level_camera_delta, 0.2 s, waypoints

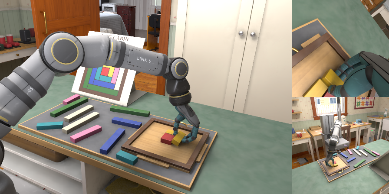R 126 423 689, -30 94 12, 84 33 -43, 20, tips 13 21 104, 18 53 105, 3 54 105. Base. Camera 466, 1 39 92, 100 -4 0

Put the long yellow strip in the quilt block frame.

R500503500500500500485t500507499i500496499m500498499 B500500500
